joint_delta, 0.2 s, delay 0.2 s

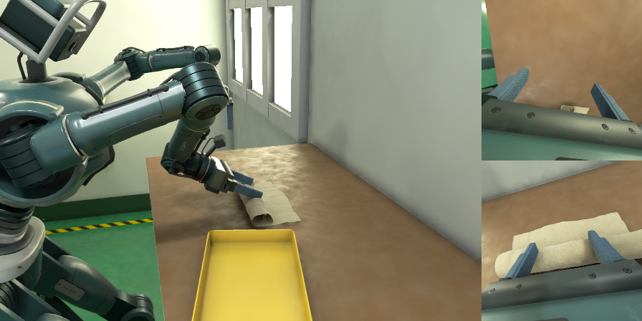R joints 110 3 -126 116 -145 83 132, 491 6 845, 89 1 -46, 1 -100 -1, 88. L joints 117 61 -103 106 105 -96 -45, 427 293 937, 0 0 -100, 100 0 0, 110. Torso joints 262. Base. Camera 259 -1034 1266, 18 93 -31, 98 -20 -2

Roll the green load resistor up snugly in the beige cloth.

R481501477430481440479500 L499499500499500500499500 B500500500
